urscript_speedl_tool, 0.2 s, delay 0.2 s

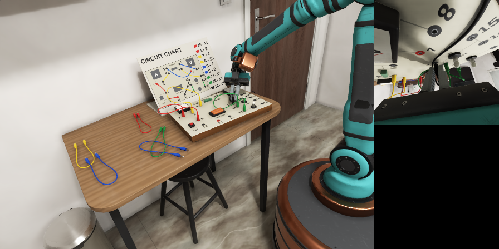R 143 480 952, -31 65 -69, 91 0 -41, 10. Base. Camera 1298, -8 52 85, 99 15 0

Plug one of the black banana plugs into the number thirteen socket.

speedl(in_tool([-0.017, -0.002, -0.017, 0.00, 0.00, 0.00]), a=5)
rq_move(255)
set_base([0.000, 0.000, 0.00])
